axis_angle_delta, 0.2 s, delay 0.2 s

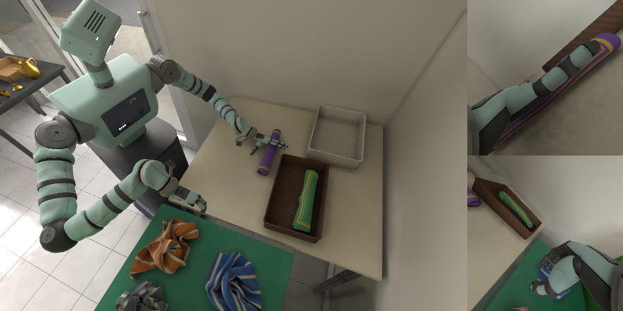R 535 -102 151, 14 3 -99, 97 20 14, 31, tips 13 17 105, 17 61 105, 3 61 105. L 564 359 -17, 48 1 -88, -84 -27 -47, 81, tips 102 -1 27, 23 -121 81, 3 -129 85. Base. Camera 858 -256 838, -40 46 -79, 80 59 -7

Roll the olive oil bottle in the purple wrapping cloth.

right position: 0.0 0.0 0.0; index: 0.0 0.0 0.0; middle: 0.0 -0.1 0.0
left position: 1.9 0.4 -0.2; rotation: -0.55 0.81 -0.22 0.2; thumb: 0.0 0.1 0.0; index: 0.0 0.0 0.0; middle: 0.0 0.0 0.0
base: 0.0 0.0 0.0
